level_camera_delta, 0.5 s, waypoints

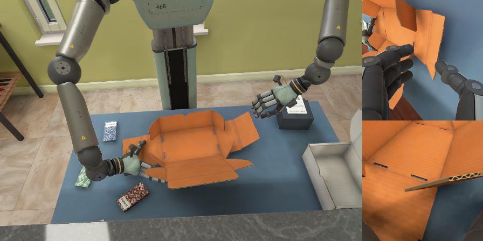R -142 839 509, 82 39 41, 49 -13 -86, 126, tips 0 -103 124, 23 103 128, 0 102 129, -23 102 129. L 264 725 628, -69 72 -8, 71 70 10, 32, tips 0 28 145, 23 -22 146, 0 -22 146, -23 -22 146. Base. Camera 858, -4 77 64, 100 6 0

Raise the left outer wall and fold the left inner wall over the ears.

R500505498495499497500t500502502i500499500m500500500r500501500 L512546500496500523499t500497500i500499500m500499500r500499500 B500500500
